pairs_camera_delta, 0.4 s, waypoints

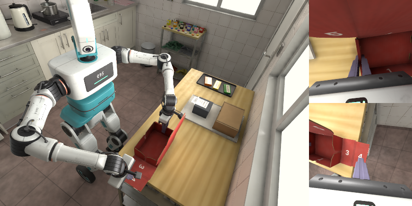R -119 358 848, 12 52 84, -46 78 -42, 0. L 63 173 1118, -8 72 69, -49 57 -66, 9. Base. Camera 932, 8 -72 -69

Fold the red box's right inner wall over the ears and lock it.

R: position x=-19 y=+62 z=+24 rotation rx=+2.8 ry=-0.2 rz=+2.8 | L: position x=+0 y=+1 z=+1 grip=-3 | base forward=+0 left=+0 turn_left=+0.0
